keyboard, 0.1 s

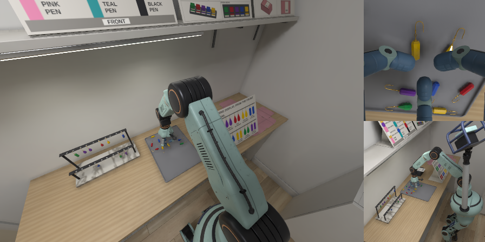R -103 688 499, 0 100 -7, -98 -2 -21, 24, tips 0 -20 132, 17 10 133, -17 10 132. Base. Camera 739, 0 70 72, 100 0 0

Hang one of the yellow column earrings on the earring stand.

> d2 f3 w1
